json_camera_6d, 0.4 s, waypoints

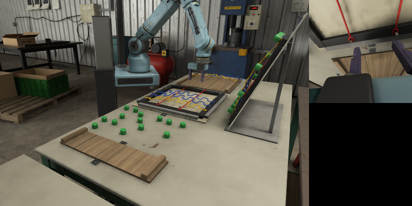R 260 -132 1180, 0 94 35, -86 -18 48, 60. Base. Camera 375, 0 -93 -36
{"arm": {"position": [0.260, -0.132, 1.180], "rotation": [-0.514, 0.303, -0.802, -0.858, -0.180, 0.481], "gripper": 0.060}, "base": [0.000, 0.000, 0.000]}

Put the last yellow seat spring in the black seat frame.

{"arm": {"position": [0.340, -0.177, 1.299], "rotation": [-0.520, 0.302, -0.799, -0.854, -0.182, 0.488], "gripper": 0.060}, "base": [0.000, 0.000, 0.000]}
